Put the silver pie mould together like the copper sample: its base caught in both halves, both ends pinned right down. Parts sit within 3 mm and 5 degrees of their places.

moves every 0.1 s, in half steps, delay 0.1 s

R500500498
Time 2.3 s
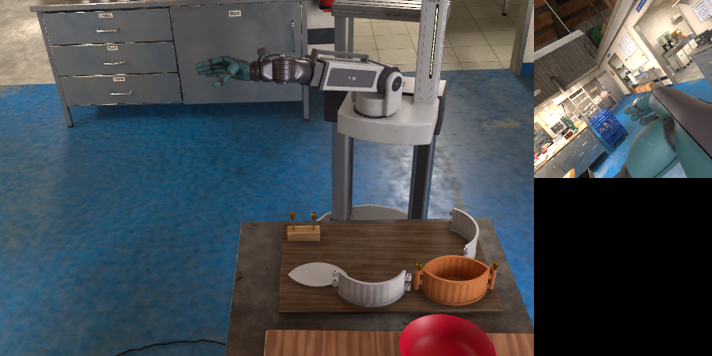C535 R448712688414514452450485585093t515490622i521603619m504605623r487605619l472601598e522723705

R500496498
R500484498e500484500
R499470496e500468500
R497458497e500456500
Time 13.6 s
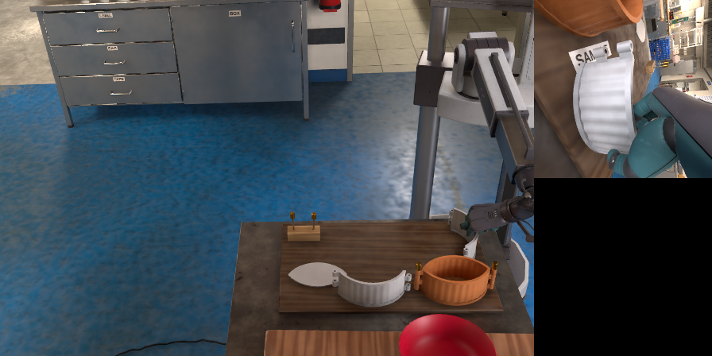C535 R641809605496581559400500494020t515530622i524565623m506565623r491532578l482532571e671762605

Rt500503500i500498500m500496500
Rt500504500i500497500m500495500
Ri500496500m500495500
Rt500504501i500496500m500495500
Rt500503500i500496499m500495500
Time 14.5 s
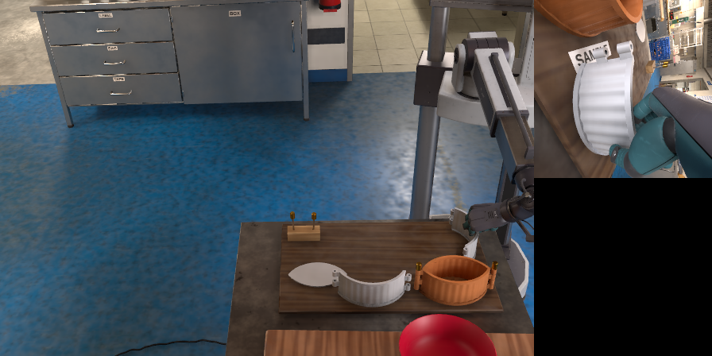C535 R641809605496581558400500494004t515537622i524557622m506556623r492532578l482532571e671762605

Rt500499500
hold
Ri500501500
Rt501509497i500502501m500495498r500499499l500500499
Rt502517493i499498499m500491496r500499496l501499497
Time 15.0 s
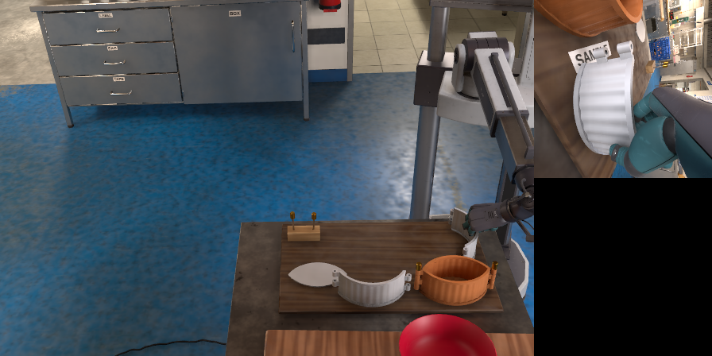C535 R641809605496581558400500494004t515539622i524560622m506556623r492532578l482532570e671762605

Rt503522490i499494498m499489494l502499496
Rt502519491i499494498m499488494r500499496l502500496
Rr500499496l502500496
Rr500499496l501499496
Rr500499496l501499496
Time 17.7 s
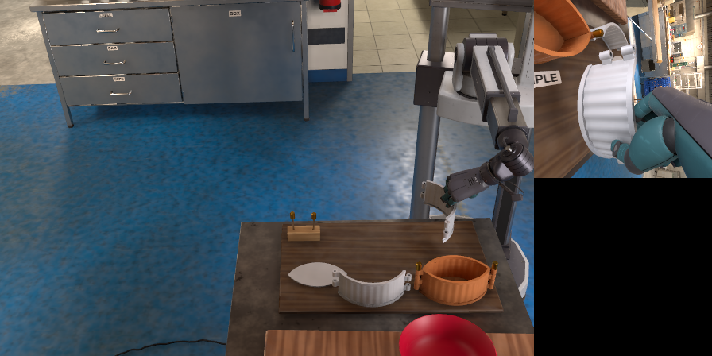C535 R615780604477581554409501458000t516543621i523559622m507556623r492528565l483531557e653737617

R409502497498462500500
R409502497498460500500
R409502497498460500500
R409500497498460500500
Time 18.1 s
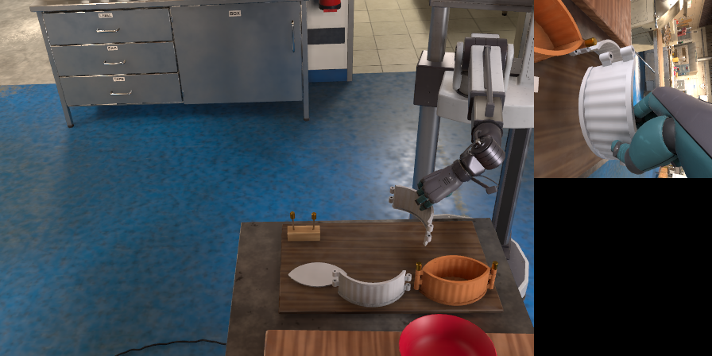C535 R596780603463581545424502435000t515543621i523559622m505555623r493529564l483531557e638737625

R409502497498462500500
R409502497498462500500
R409502497498462498500
R409504497498462498500
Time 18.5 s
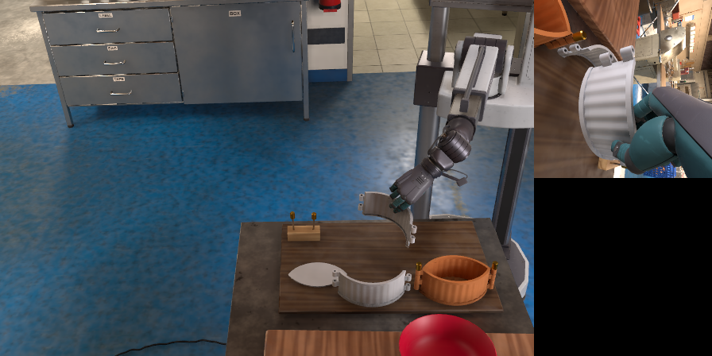C535 R577780601453582533445502417000t515543621i523559622m505555623r493529564l483531557e621736633

R407506498498460500500
R407510498498460500500
R408512500498462500500
R408516500498462498500
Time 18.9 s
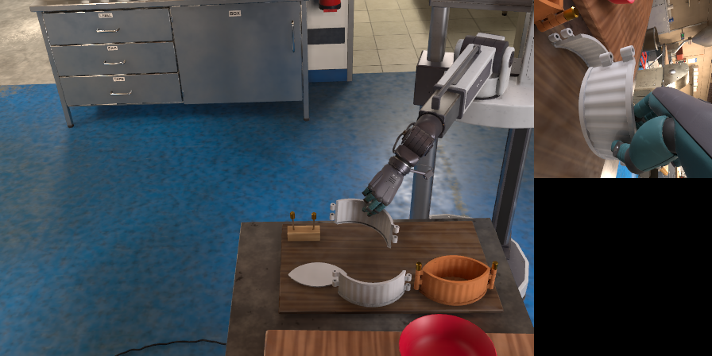C535 R560781601446582520467502405000t515543621i523559622m505555623r493529564l483531557e606737638

R405522498498462498500
R405530496498462500500
R409538497498462500500
R412554499498464498500
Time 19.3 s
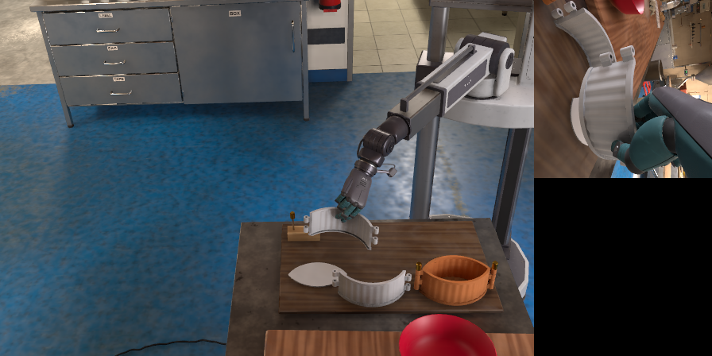C535 R538786599443582503498502400000t515543621i523559622m505555623r493529564l483531557e578743644

R420566499498468498500t500516492i499494498
R438570499500476498500
R463566500500484500500
R484554499
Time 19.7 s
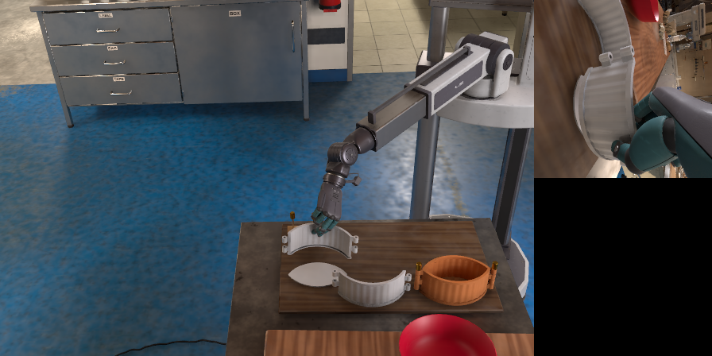C535 R523800599444583491519502402000t515543621i523559622m505555623r493529564l483531557e561755646

R494538499
R500528498
R502520500
R502510500
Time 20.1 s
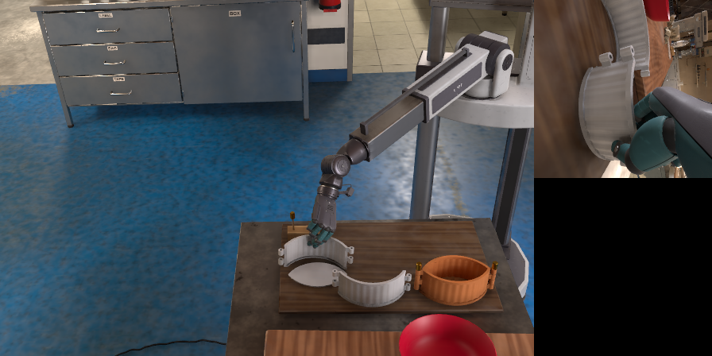C535 R521808599444582490521502402000t515543621i523559621m505555623r493529564l483531557e560760646

hold
hold
hold
R500500498500498500500t499516493
R502500498
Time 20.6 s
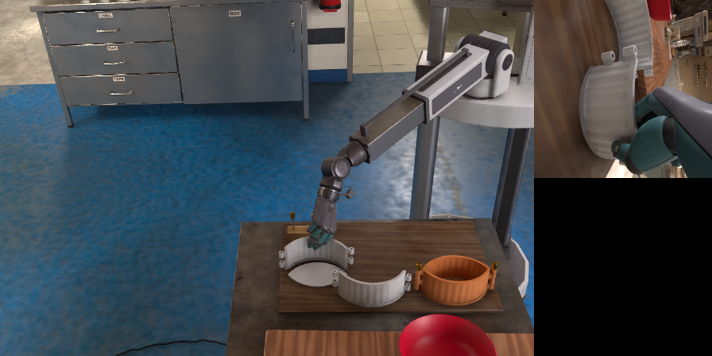C535 R522809599444582490521502402000t515543621i523559621m505555623r493529564l483531557e560761646

hold
R502500500
hold
hold
R500502490504502499500
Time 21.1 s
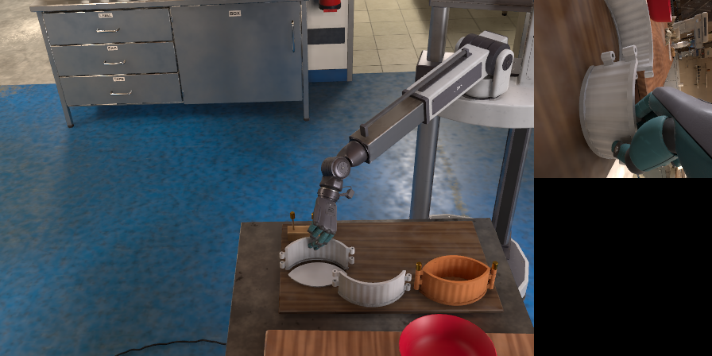C535 R522809599444582489522502402000t515543621i523559621m505555623r493529564l483531557e560761646

R500502482506502499500
R500502480
R500502482
R501502484
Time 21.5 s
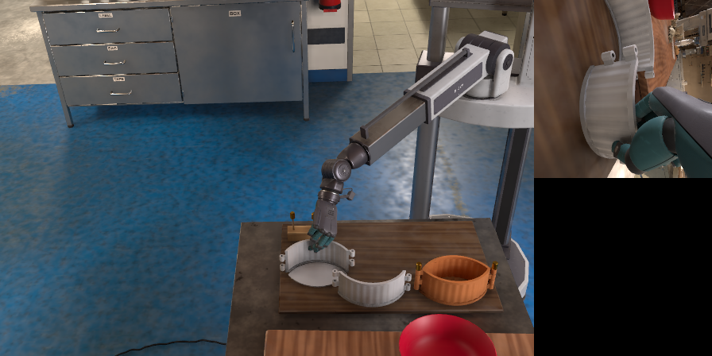C535 R522809596445583492521504402000t514542621i523559621m505555623r493529564l483531557e559761643

R499502486
R500502490
hold
hold
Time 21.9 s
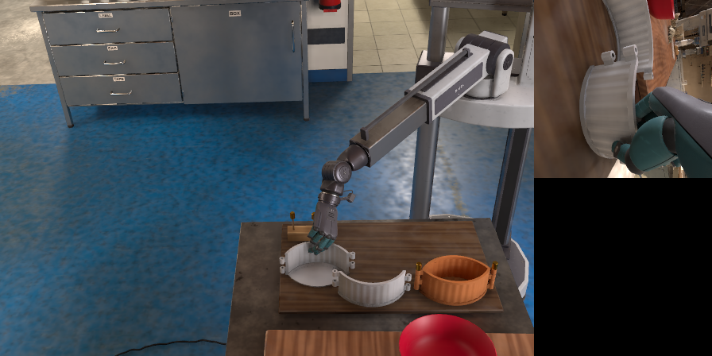C535 R522809593445583492521504402000t514542621i523559621m505555623r493529564l483531557e559761640

hold
R499502494500498498500
R500500490
R498500492500498500500
hold
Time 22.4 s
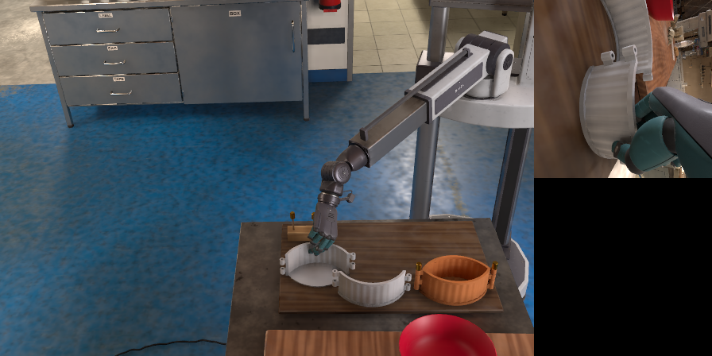C535 R522809592445583491522504402000t514542621i523559621m505555623r493529564l483531557e559761639

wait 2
R500502498t500508496i500497499m501494497r500500499
Rt500499500i500499500m500499500r500500499l501500500
Ri500501500m500501500r499500500l499500500
Rr499500500l499500500
Rt500500499i500501500m500501500r500501500l500500501
Rt500499500i500502500m499501500r501500500l501500500
Rt500495500i500505501m499506500r500500501l501500501
Rt500490500i500508501m500507500r500499505l500500505
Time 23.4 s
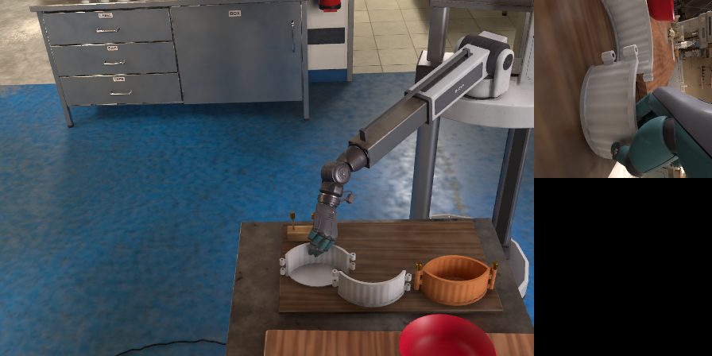C535 R522809592445583491522504403005t514540621i523561622m504558623r493529564l483531557e559761639

Rt500492500i501508501m501506500r499499506l500500509
Rm502503500r499502509l500500505
R502488498t501497501i501504501m501503500r499502507l500501507
R503468497t501497500i500503500m501503500l500501506
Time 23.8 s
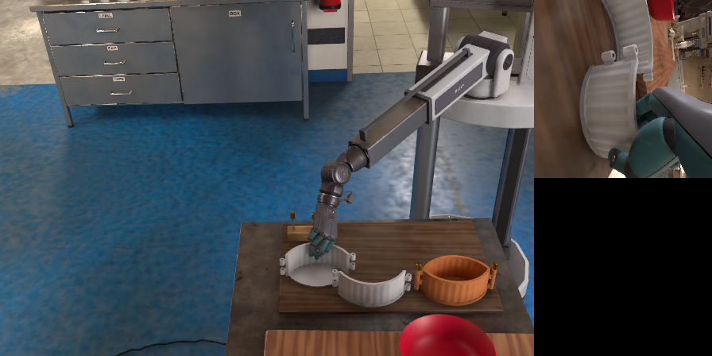C535 R522809592445583491522504403021t514531622i524570623m506565623r492530573l482531564e559760639

R512448487500502502500i500501500r500501503l500501506
R523434475i500499500r500501502l500501502
R540434457499504504500t500499500i500498500l500501502
R555448441498506509500i500498500
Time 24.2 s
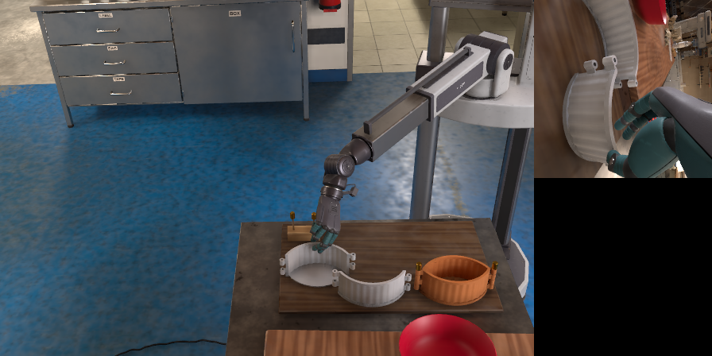C535 R524799589444583492521504402026t515529622i524571623m506567623r492531578l482532569e562752637

R564464429496506511500i500497500
R569480424496508511500i500497500
R569490424496508511500
R571498423496506511500
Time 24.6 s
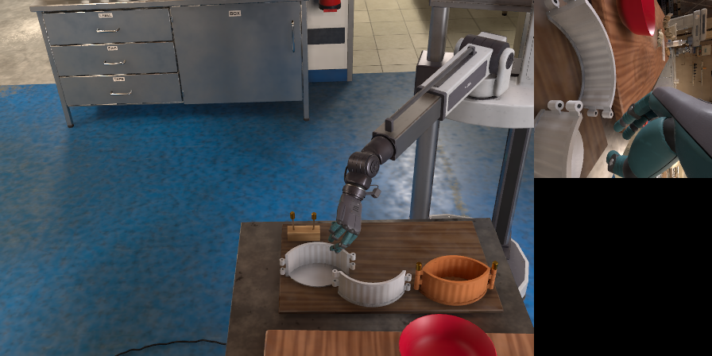C535 R537791576439579493516504401025t515528622i524568623m506567623r491532578l482532570e577747625

R573504423496506511500
R573508423496508511500
R566512428496506509500
R556518439495504507500
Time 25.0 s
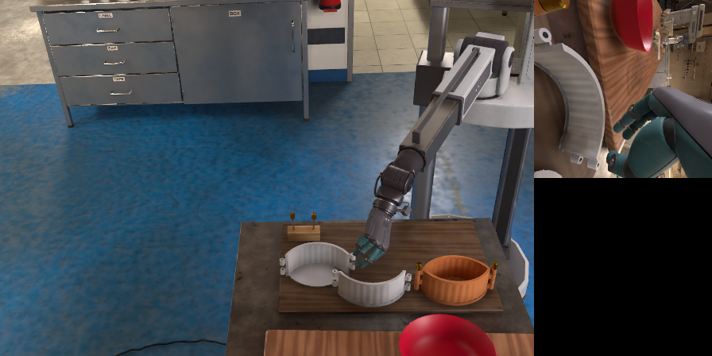C535 R552791559432573495510502401024t515528622i524567623m506567623r491532578l482532570e594749610

R541522454497504507500
R527526472
R514522487498502502500
hold
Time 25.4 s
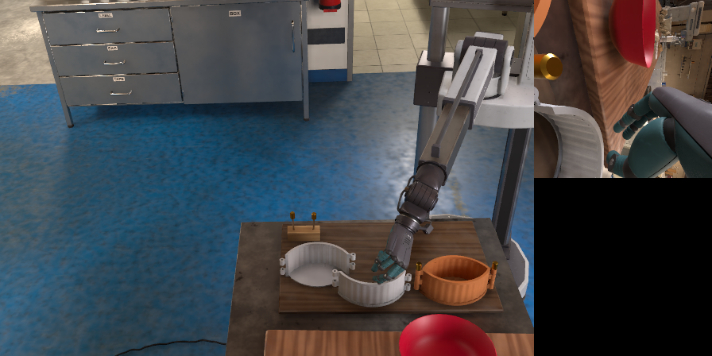C535 R562796549429570496507501400024t515528622i524567623m506567623r491532578l482532570e605756601

hold
hold
hold
hold
R496500501
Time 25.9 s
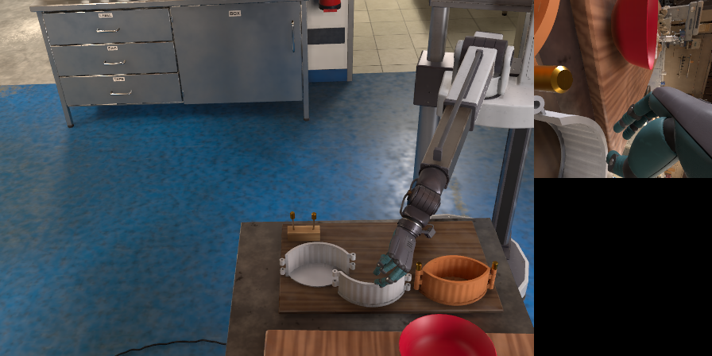C535 R562796549428569495506500400024t515528622i524567623m506567623r491532578l482532570e605756601

hold
hold
hold
R500516500t500502500i500498500m500498500
R498534498t500505499i500496499m500497499r500499499
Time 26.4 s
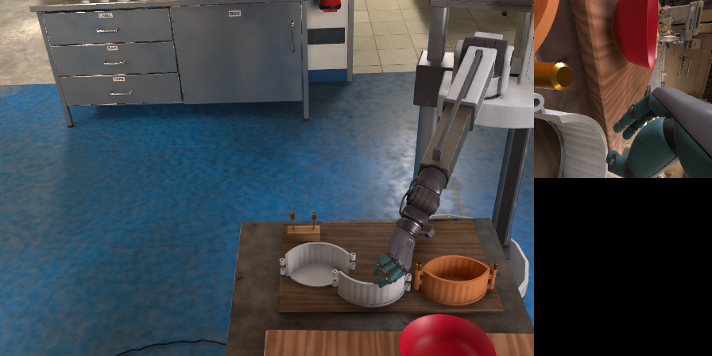C535 R562797549428569495506500400024t515528622i524567623m506567623r491532578l482532570e605757601

R498544498t500500501i500498500m500498500
R498546500t500502500i500498500m500498500
R500538500t501508498i499496500m500495499r500499497l501500498
R500530500t499500500i500501500m500501500r500501500l500500501
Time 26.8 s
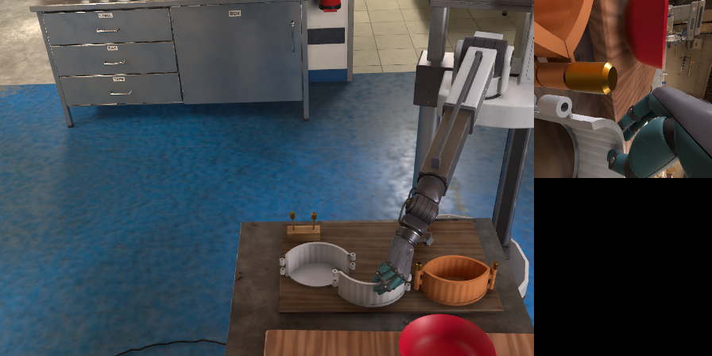C535 R562806548428569496506500400018t515531622i524564623m506564623r492531578l482532570e604765600

R500516500t500497501m500502500
Rr500500501
hold
Rt500504500i500494499m500497500
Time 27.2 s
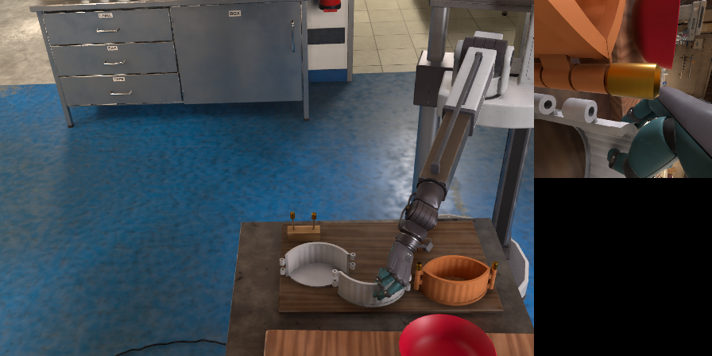C535 R562809548428569495506500400020t515530622i524565623m506565623r492531578l482532570e604767600

Rt500506500i500493499m500496500
Rt500506500i500494499m500496500
Rt500505500i500495499m500496500
Rt500504500i500495499m500496500
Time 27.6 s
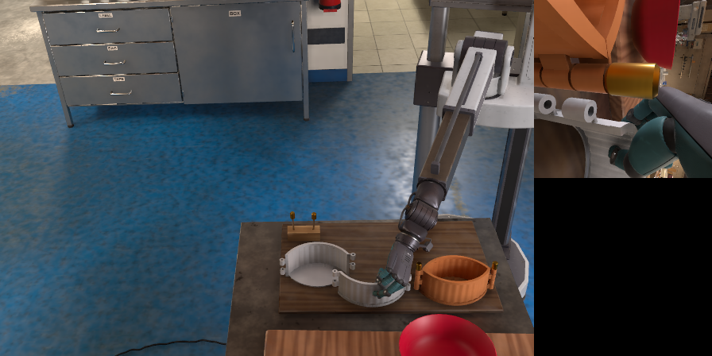C535 R562809548428569496506500400007t515536622i524557622m506560623r492531578l482532571e604767600

Rt500504500i500495499m500496500
Rt500500499i500496499m500495500
Ri499500500m500495500
Rm500495500
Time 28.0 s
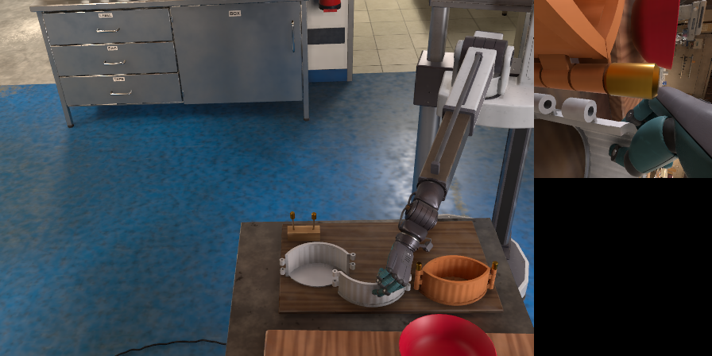C535 R562809548428569495506500400003t515537622i524554621m506555623r492531578l482532571e604767600

Rt500506498i499497499m500499499
Rt501514495i499493497m500496497r500499497l501500498
Rt502521491i498490496m499493495r500499496l502499496
Rt502521491i498490496m499491495r500499496
Rr500499496l502499496
